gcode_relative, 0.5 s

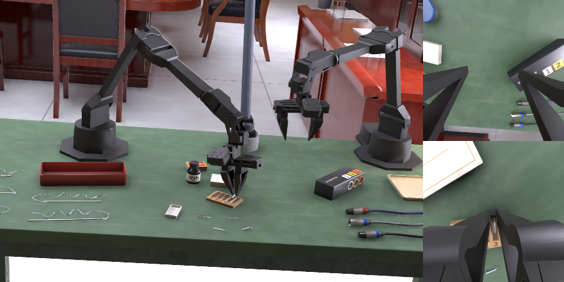R 380 -81 16, 16 8 -98, 57 81 16, 6. L 289 98 150, -3 3 -100, -3 100 3, 66. Camera 2090 -406 828, -92 13 -36, 11 99 8

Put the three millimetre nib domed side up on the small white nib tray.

T1 G91 G1 X2.5 Y1.2 Z27.0 A-5.4 B4.7 C0.0 S4.9
T2 G91 G1 X0.1 Y0.1 Z0.3
